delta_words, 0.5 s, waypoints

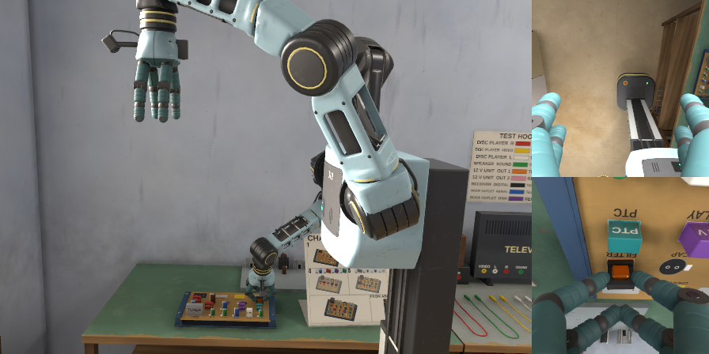R -1 641 1407, -4 86 51, -100 0 -8, 18, tips 18 -17 129, 19 17 130, -19 4 126, -19 -5 126. L -183 22 765, 0 100 0, -4 0 100, 112, tips 19 66 131, 19 -66 131, -19 -66 131, -19 66 131. Base. Camera 702, 1 17 99, 100 -3 0

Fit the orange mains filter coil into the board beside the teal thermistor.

R up 6 tipaway 0 open 10t500495501i500505500m500505501r500495501 L left 2 away 4 tipaway 0 B500500500
